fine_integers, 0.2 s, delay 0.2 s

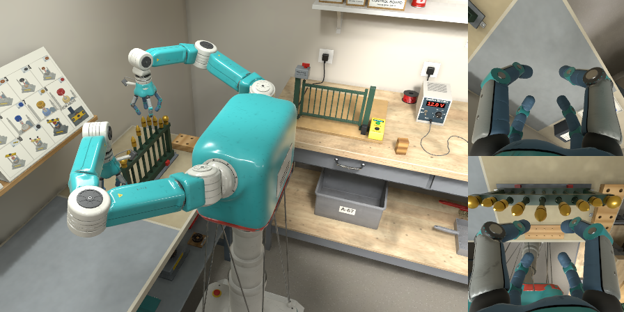R 467 -131 351, 2 0 -100, -71 -70 -1, 56, tips 0 -35 123, 34 0 123, 0 34 123, -34 0 123. L 367 279 299, -1 0 -100, -100 -7 1, 50, tips 0 32 123, 32 0 123, 0 -32 123, -32 0 123. Base. Camera -338 1038 1132, 29 -75 -59, -94 -35 -1
46697,-13134,35113,-28960,12072,-240,5559,0,-3543,12277,3397,0,12309,0,3357,12313,-3424,0,12307,36719,27854,29946,22926,-21438,-135,5016,0,3157,12336,3160,0,12309,0,-3199,12314,-3157,0,12317,0,0,0

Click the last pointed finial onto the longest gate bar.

37685,-16247,38189,-28975,12081,-202,6932,0,-4116,12283,4163,0,12312,0,4163,12314,-4235,0,12319,36717,27838,29935,22928,-21439,-139,5066,0,3175,12340,3245,0,12273,0,-3236,12327,-3237,0,12320,12,-1,0
